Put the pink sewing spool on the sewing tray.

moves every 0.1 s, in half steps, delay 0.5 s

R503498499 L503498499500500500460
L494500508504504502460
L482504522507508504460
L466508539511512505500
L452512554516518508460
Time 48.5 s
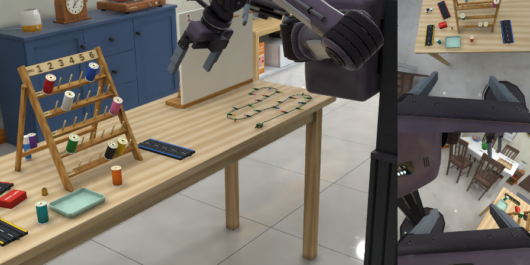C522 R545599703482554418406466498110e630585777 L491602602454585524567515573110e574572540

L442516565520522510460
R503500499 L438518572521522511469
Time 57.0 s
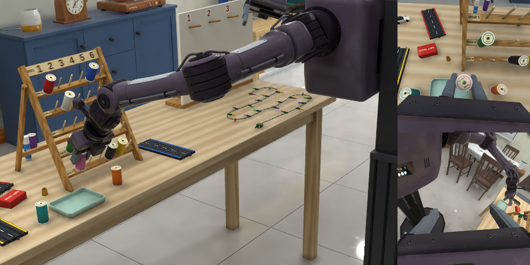C522 R545599703482555418406466498110e630585777 L410674635453577543568501573029e503596566

L504500497498498499500
hold
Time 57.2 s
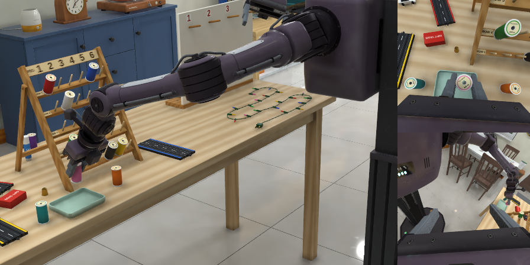C522 R545599703482555418406466498110e630585777 L408680630456583535562500579029e500598570

hold
hold
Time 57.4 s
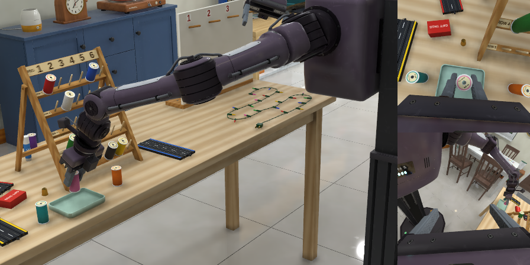C522 R545599703482555418406466498110e630585777 L406685627459587529557500582029e498599574

hold
L502510501
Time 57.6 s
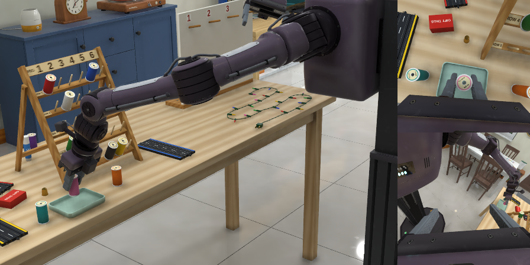C522 R545599703482555418406466498110e630585777 L406687626461588526555500583029e497600575

L503520499
L504526500
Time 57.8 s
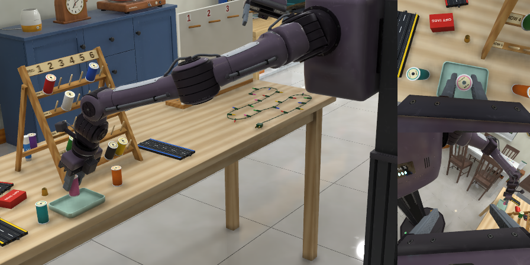C522 R545599703482555418406466498110e630585777 L406687625461588526555500583029e497600575

L504526502
L503520499
L503512499
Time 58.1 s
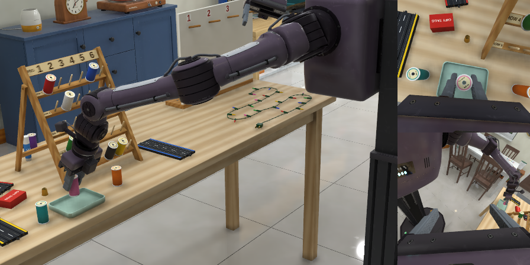C522 R545599703482555418406466498110e630585777 L406687625461588526555500583029e497600575

L504506502
hold
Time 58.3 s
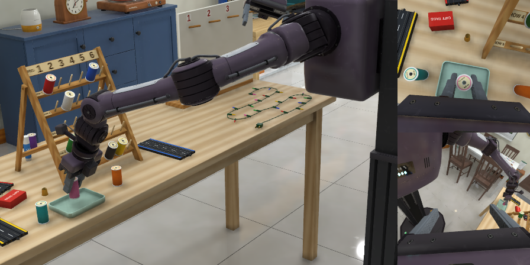C522 R545599703482555418406466498110e630585777 L406689625461588526555500584029e497601576

hold
hold
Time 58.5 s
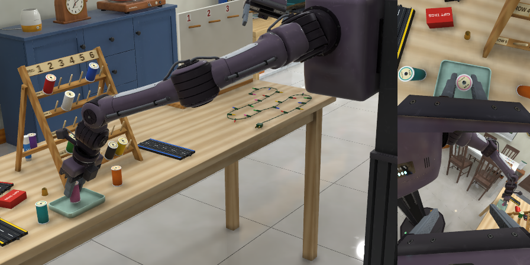C522 R545599703482555418406466498110e630585777 L406693626461588526555500583029e497602577

L504500500500500500527
hold
